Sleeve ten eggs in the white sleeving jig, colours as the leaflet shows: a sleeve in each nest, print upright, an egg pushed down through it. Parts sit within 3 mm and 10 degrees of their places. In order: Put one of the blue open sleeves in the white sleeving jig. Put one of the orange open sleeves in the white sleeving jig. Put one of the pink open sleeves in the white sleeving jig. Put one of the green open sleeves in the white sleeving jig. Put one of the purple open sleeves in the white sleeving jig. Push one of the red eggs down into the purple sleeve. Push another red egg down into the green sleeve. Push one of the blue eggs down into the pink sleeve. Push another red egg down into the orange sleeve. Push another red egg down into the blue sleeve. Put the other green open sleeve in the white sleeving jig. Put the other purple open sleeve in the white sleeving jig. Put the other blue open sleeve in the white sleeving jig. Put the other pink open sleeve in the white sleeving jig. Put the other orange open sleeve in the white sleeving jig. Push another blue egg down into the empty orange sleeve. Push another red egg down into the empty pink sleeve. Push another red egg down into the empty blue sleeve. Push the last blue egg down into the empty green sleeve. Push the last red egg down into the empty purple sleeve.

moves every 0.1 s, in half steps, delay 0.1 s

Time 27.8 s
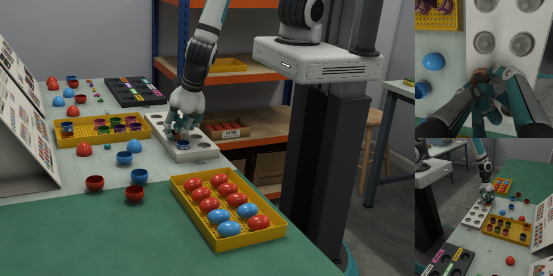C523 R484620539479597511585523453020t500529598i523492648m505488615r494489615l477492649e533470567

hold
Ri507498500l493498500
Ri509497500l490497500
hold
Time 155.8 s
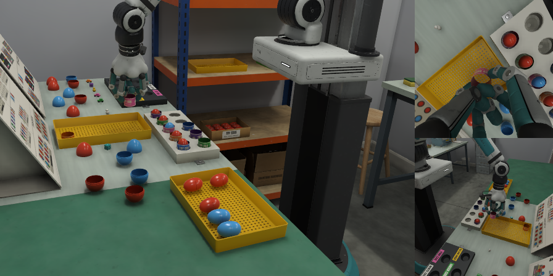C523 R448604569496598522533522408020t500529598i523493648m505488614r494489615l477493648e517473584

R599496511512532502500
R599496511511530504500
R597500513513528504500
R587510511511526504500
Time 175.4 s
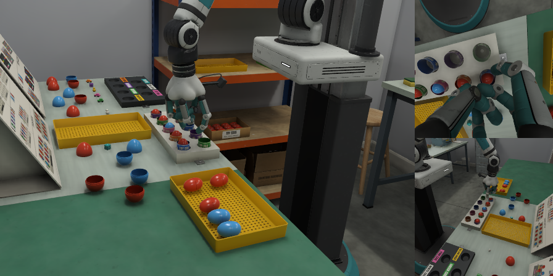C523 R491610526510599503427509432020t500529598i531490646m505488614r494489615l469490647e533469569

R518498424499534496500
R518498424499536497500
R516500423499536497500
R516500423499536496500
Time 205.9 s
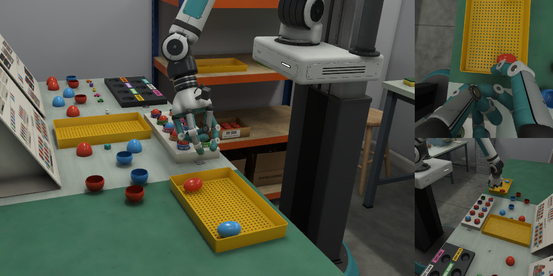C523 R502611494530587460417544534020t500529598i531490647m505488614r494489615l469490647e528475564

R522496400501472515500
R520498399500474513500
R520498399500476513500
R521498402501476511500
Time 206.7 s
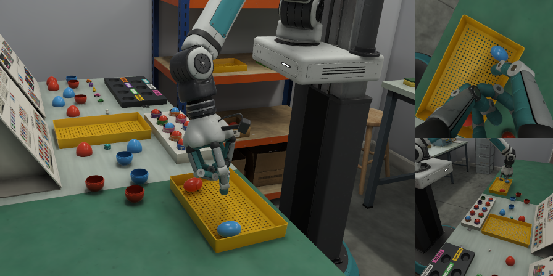C523 R511611449527593475404527499020t500529598i531490647m505488614r494489615l469490647e536494540

R515512435501486504500
R511516453499490504500
R506510477
hold
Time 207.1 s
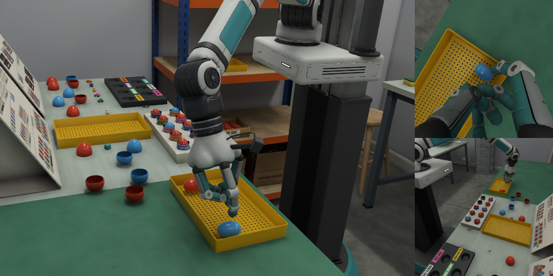C523 R513615436526594478403524490020t500529598i531490647m505488614r494489615l469490647e537508532

hold
hold
R501510503500502500500
R501522503
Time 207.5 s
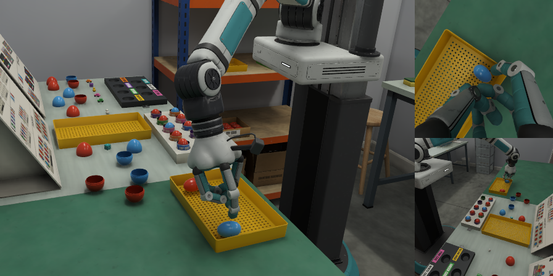C523 R513615436525594477403524491020t500529598i531490647m505488614r494489615l469490647e537509532

R501530503502502501500
R501530503499502502500
R503528505
R503522505
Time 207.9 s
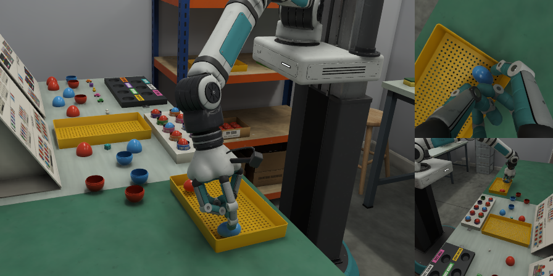C523 R513622436525594477403523492020t500529598i531490647m505488614r494489615l469490647e537513531

R501512503
R502506501
R501502503
hold
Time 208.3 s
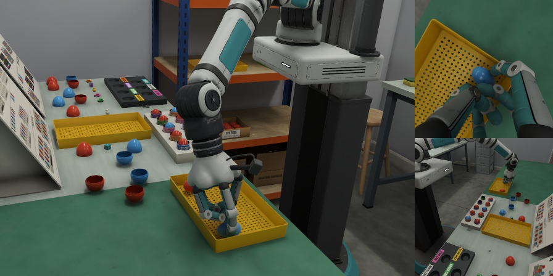C523 R513625436525594477403523492020t500529598i531490647m505488614r494489615l469490647e537515530

hold
hold
Ri491503501l509502501
hold
Ri491503500l509503500
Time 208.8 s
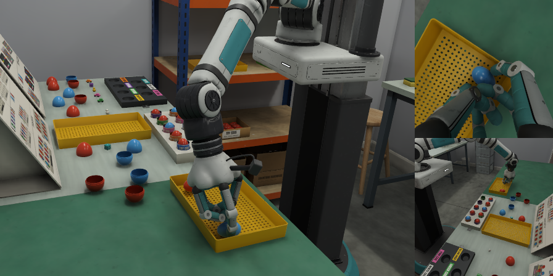C523 R513625436525594477403523492020t500529598i530491647m505488614r494489615l470490647e537515530

Ri494502499l507502499
Ri495501499l505502499
Ri492502498l508503498
Ri489502496l510503496
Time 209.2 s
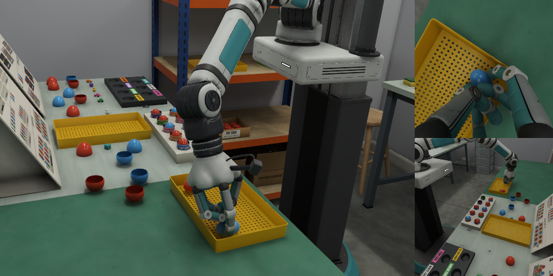C523 R513625436525594477403523492020t500529598i523493648m505488614r494489615l477493648e537515530

Ri487502495l513504495
Ri485502493l515503493
Ri484502492l516502492
Ri483501492l516501492
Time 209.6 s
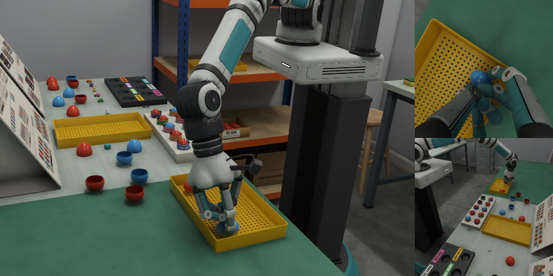C523 R513625436525594477403523492020t500529598i522494648m505488614r494489615l478495648e537515530

hold
R501494503
R501480503
R501462504
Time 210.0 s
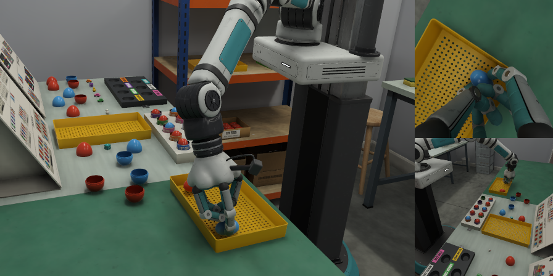C523 R513625436525594477403523492020t500529598i521494648m505488614r494489615l479495648e537515530

R500446519505504504500
R498442539508506507500
R497452568513510513500
R493468592517514520500
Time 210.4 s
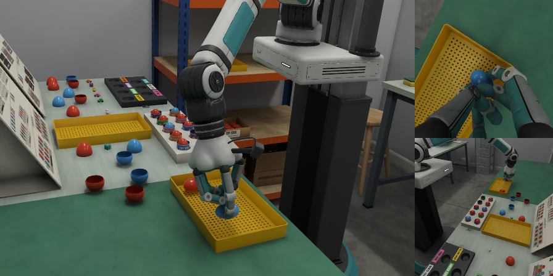C523 R513615440522595479402521495020t500529598i521494648m505488614r494489615l479495648e538505533

R492478603520516523500
R492486603522518524500
R491490598521520526500
R492492596520520528500
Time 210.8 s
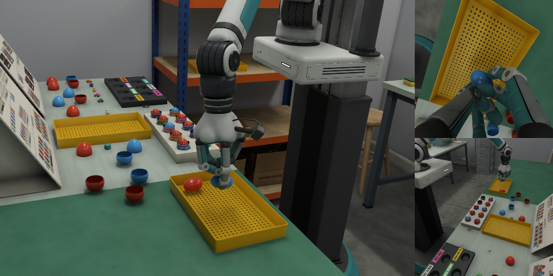C523 R510611461504599490401505509020t500529598i521494648m505488614r494489615l479495648e543487541

R492492594520518528500
R493492592520518530500
R494492590517520531500
R494494590515520530500
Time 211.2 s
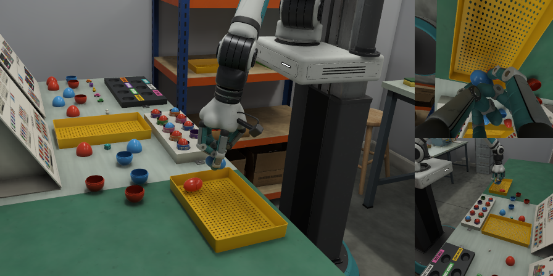C523 R508609481484599505404483522020t500529598i521494648m505488614r494489615l479495648e548478547

R491494592515518530500
R491494592515518530500
R494494590514516530500
R493494586512514529500
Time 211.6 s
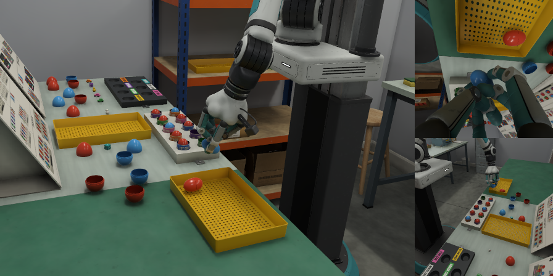C523 R506608501465592519414460532020t500529598i521494648m505488614r494489615l479495648e552472551

R492498582508514526500
R493498573507512523500
R495500568506508519500
R497504562505508516500
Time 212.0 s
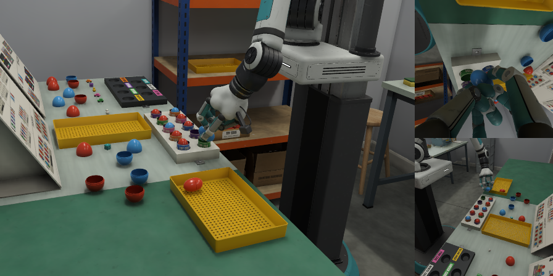C523 R503607519450582528427443537020t500529598i521494648m505488614r494489615l479495648e554470553

R497508554506506515500
R497514543505504512500
R498520527502504507500
R500524513
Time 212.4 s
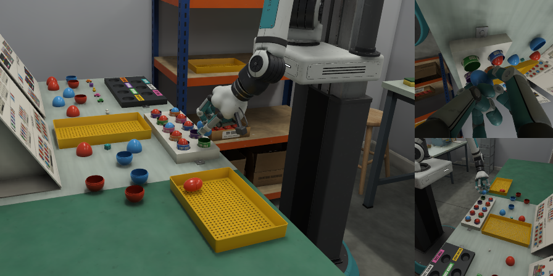C523 R502609530443575533435434538020t500529598i521494648m505488614r494489615l479495648e554471552

R501524504
R501518503
R501508503
hold
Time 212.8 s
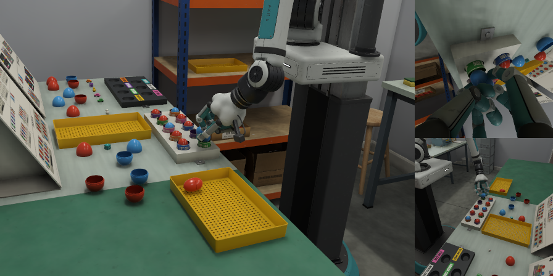C523 R502614532443575534436433538020t500529598i521494648m505488614r494489615l479495648e552474548

hold
R501498503i509497500l491497500
Ri508497499l492497499
Rl492497499
Ri508497500l492497500
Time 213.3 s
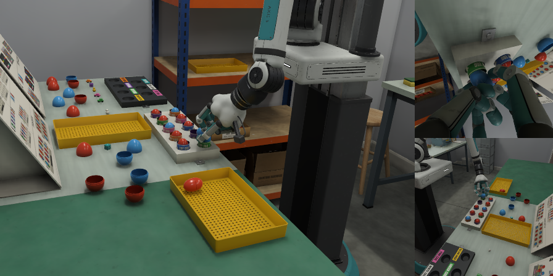C523 R502615532443575534436433538020t500529598i525492647m505488614r494489615l475493647e552474548

Ri504499500l496498500
Ri502499500l499499500
hold
hold
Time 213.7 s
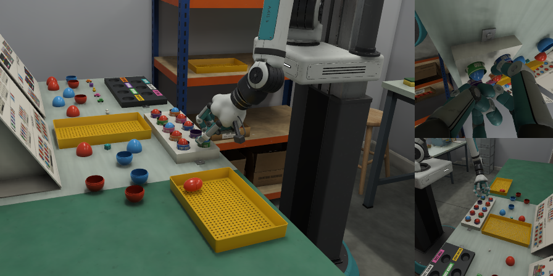C523 R502615532443575534436433538020t500529598i531490647m505488614r494489615l469490647e552474548

hold
R499484504498502499500
R495470509497504497500
R479466525490510492500
R464474539485516487500
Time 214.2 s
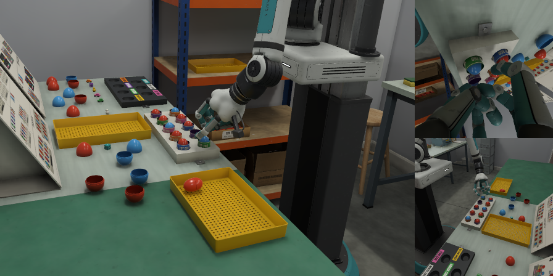C523 R501611533445576534435435541020t500529598i531490647m505488614r494489615l469490647e552472551

R457484549484520484500
R457494549483522482500
R457500547485522482500
R459504543487522483500
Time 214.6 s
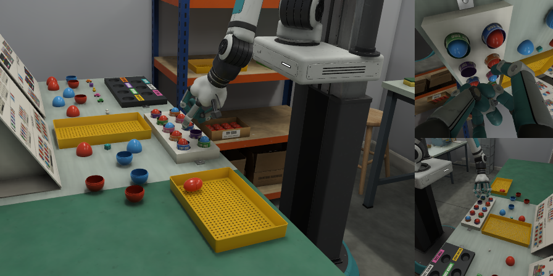C523 R492609543460586531436450558020t500529598i531490647m505488614r494489615l469490647e546466563

R464506539488518486500
R470510534491516489500
R476514528495512490500
R483520520496510492500
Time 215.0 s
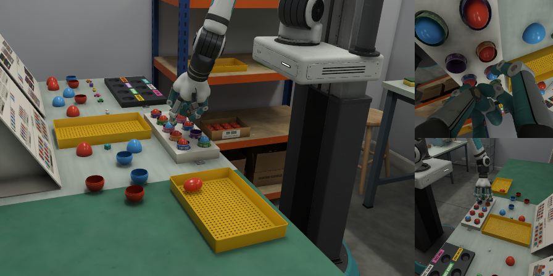C523 R485611550474592529440461570020t500529598i531490647m505488614r494489615l469490647e538465569

R492520512497506497500
R500516506
R503510505
R502506507
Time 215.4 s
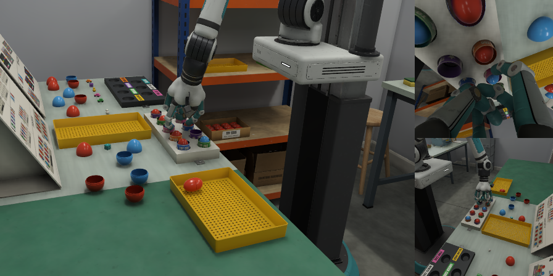C523 R483615552477593528441464572020t500529598i531490647m505488614r494489615l469490647e534468569

R499502508
R500498506
R502498507
hold
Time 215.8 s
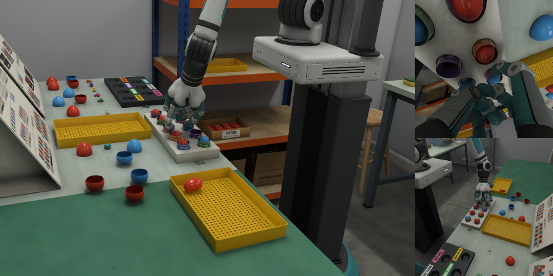C523 R483616553477593528441464572020t500529598i531490647m505488614r494489615l469490647e533468569

R501498504l500499500
Rl499499500
hold
hold
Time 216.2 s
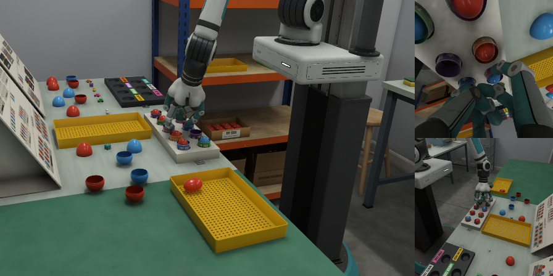C523 R483616554477593528441464572020t500529598i531490647m505488614r494489615l469490646e533468569

Rl499500500
Rl499500501
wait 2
R503484499501498498500
R504468489501492496500l499500500
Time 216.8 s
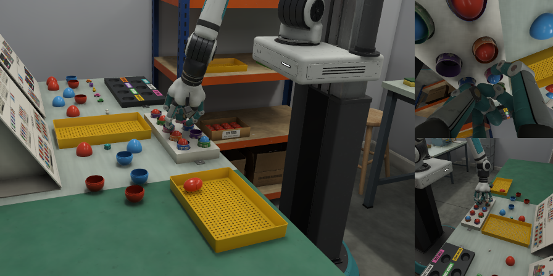C523 R483616553477593528441464572020t500529598i531490647m505488614r494489615l469490647e533468569

R507466465502484492500
R510474442506476489500
R510484432506470487500l501500500
R510492430507468485500
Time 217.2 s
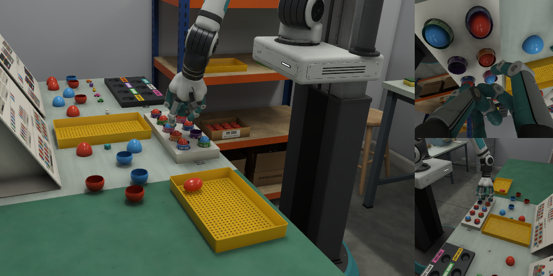C523 R485609544479594528429466562020t500529598i531490647m505488614r494489615l468490647e537466569

R511496434505468485500
R512496437505466485500
R511498440505466485500
R509500440505468485500
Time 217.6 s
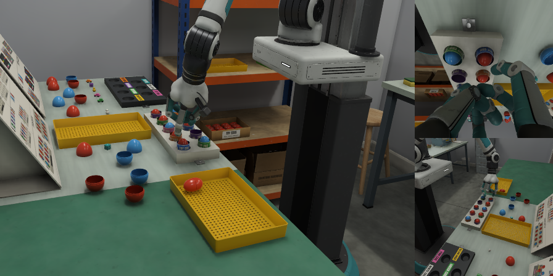C523 R487609529483594528413472540020t500529598i531490647m505488614r494489615l469490647e538470562

R510500442505468485500
R510500442503466484500
R510500442503466484500
R510500444503468484500
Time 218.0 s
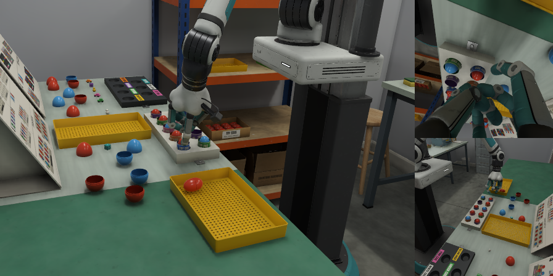C523 R489609516487595528403482516020t500529598i531490647m505488614r494489615l469490647e538474556

R510500444502466486500
R510500442502466486500
R511500440502468486500
R509500440501468485500
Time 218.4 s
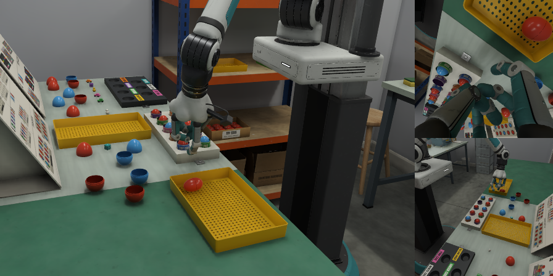C523 R491610502490596527401493490020t500529598i531490647m505488614r494489615l469490647e538480550

R510502438501466484500
R511504434501466484500
R512506432501468485500
R512510432500468487500
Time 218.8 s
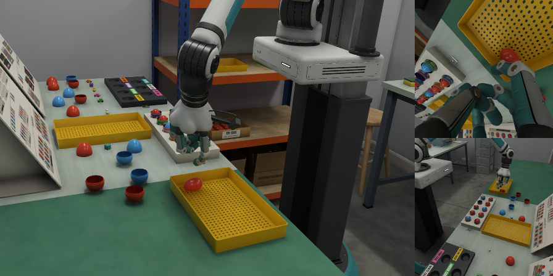C523 R494611488495596527406505466020t500529598i531490647m505488614r494489615l469490647e537488543

R511514440499472489500
R510518457501480492500
R505510478499490496500
R502502494
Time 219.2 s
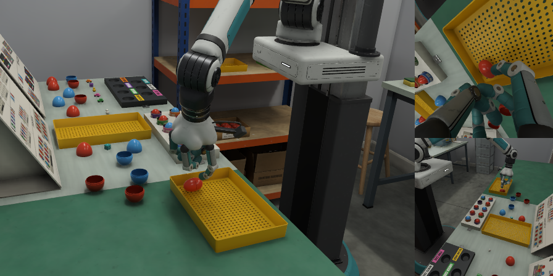C523 R496614476497596527415512449020t500529598i531490647m505488614r494489615l469490647e537499536

hold
hold
R502510501
R500522500500502500500
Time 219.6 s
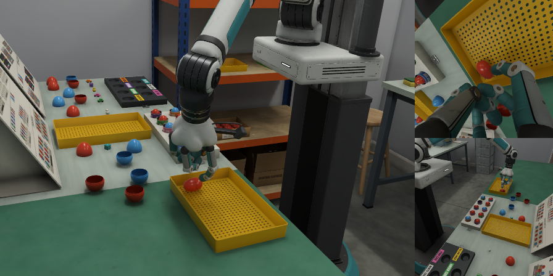C523 R496615476497596527415512449020t500529598i531490647m505488614r494489615l469490647e537500536

R500530500500504500500
R500532500
R501528503
R501522503
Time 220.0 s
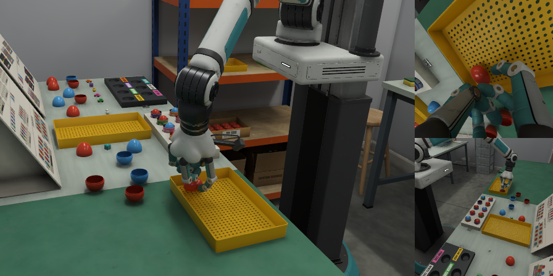C523 R495622475498596527414512451020t500529598i531490647m505488614r494489615l469490647e536504534

R501512503
R501506503
R501502503
hold
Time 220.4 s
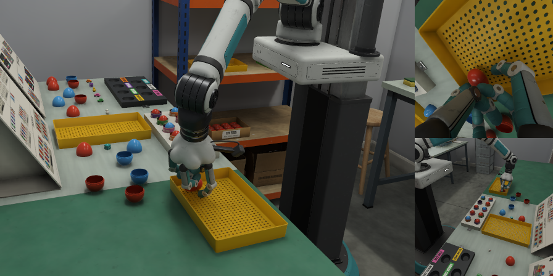C523 R495625475498596527414512451020t500529598i531490647m505488614r494489615l469490647e536507534

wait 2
Ri491503500l509503500
hold
Ri491503500l510503500
Ri493502499
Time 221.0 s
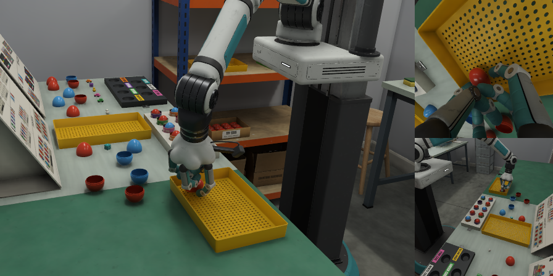C523 R495625475498596527414512451020t500529598i525492647m505488614r494489615l476492647e536507533

hold
Ri492502498l506502498
Ri490502497l509503496
Ri488502497l512503495
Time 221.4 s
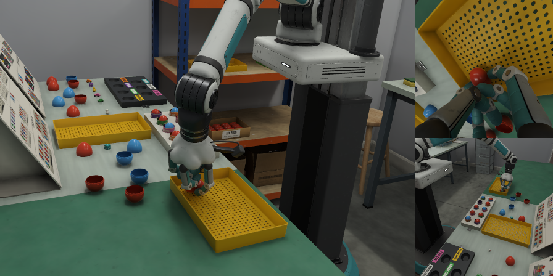C523 R495625475498596527414512451020t500529598i522494647m505488614r494489615l478493648e536507533

Ri486502495l514503493
Ri485501494l516502492
Ri484501492l518501491
hold
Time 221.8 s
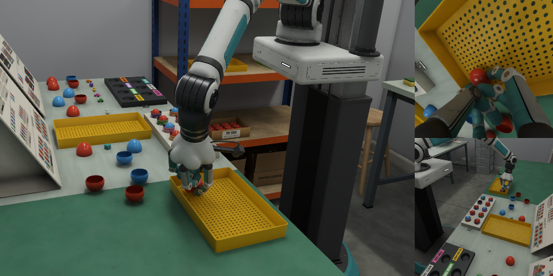C523 R495625475498596527414512451020t500529598i521494648m505488614r494489615l478495647e536507533

R501496503
R501482503
R501464504
R501448515501506504500
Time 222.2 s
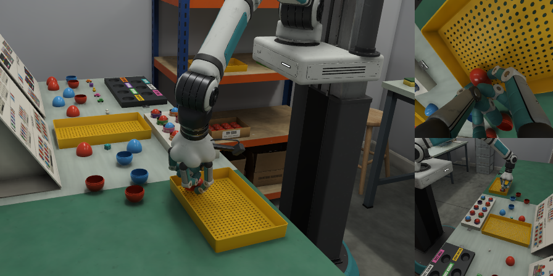C523 R495623475498596527414512451020t500529598i521494648m505488614r494489615l479495647e536506534

R503444530501512511500
R503454549503520516500
R502470564504526520500
R501480568503526522500
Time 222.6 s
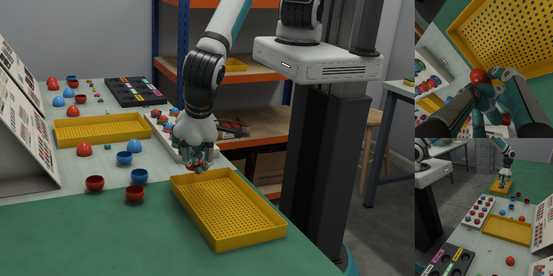C523 R496613483492596529408504461020t500529598i521494648m505488614r494489615l479495647e538495538

R502484564501526521500
R503488562501528521500
R504490560501528523500
R504492558501526523500
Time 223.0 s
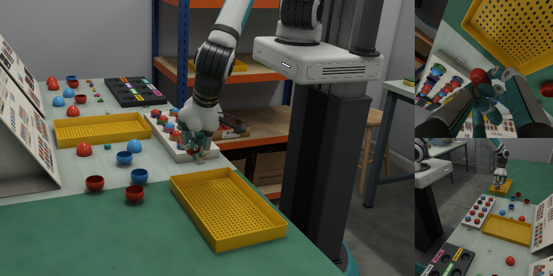C523 R495610497483593532403489481020t500529598i521494648m505488614r494489615l479495647e541484544

R503492556499526523500
R502492558499526523500
R502494558498526525500
R503494556498526525500
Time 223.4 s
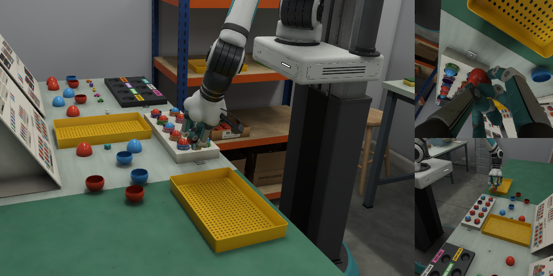C523 R496609509474590535404472500020t500529598i521494648m505488614r494489615l479495647e544478548

R503494556496526524500
R503494556496524526500
R502494558496524526500
R502494559494524525500
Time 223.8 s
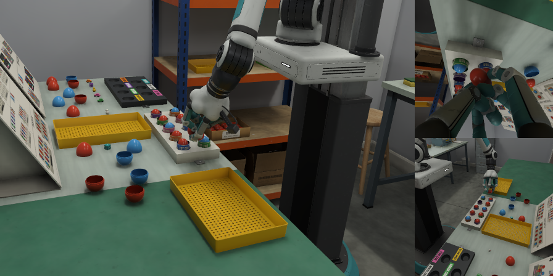C523 R496608521464585539413455519020t500529598i521494648m505488614r494489615l479495647e546474552

R501496561494524525500
R503496562494524525500
R503496562492522525500
R502498559493520523500
